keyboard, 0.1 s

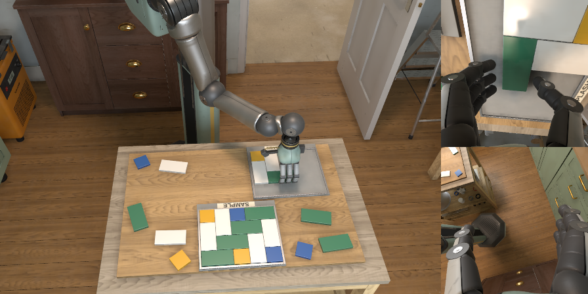R -669 730 1576, -9 80 -60, -99 1 16, 126, tips 0 -75 145, 23 74 147, 0 74 147, -23 74 147. L 233 1166 917, 2 100 -3, -8 3 100, 58, tips 0 39 145, 23 -37 147, 0 -37 147, -23 -37 146. Base. Camera 2063, 0 75 66, 100 0 0

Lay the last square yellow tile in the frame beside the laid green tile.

L> a11 r8 s10 k3 q1 l3
